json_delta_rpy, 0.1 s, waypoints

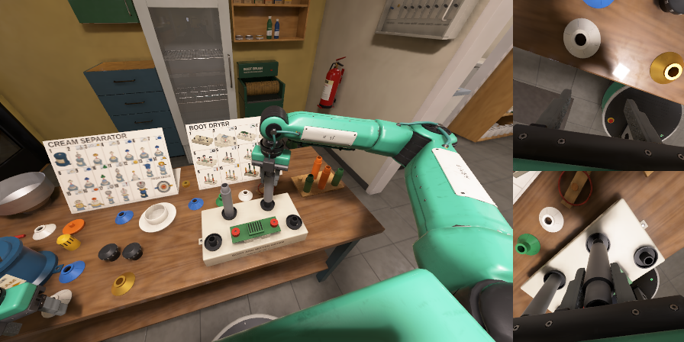R 518 -169 203, 0 0 -100, -50 -87 0, 33. L 327 452 95, 0 0 -100, 17 -99 0, 74. Base. Head -15 42. Camera 134 -21 616, 72 -19 -67, -26 -97 0

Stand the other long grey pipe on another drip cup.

{"right": {"position": {"x": 0.5, "y": -1.1, "z": -3.7}, "rotation": {"roll": -0.1, "pitch": -0.4, "yaw": 0.0}, "grip": 0.21}, "left": {"position": {"x": 0.0, "y": -0.3, "z": 0.2}, "rotation": {"roll": 0.1, "pitch": -0.1, "yaw": -0.2}}, "base": {"forward": 0.0, "left": -0.7, "turn_left": 0.0}, "head": {"pan": 0.9, "tilt": 0.0}}
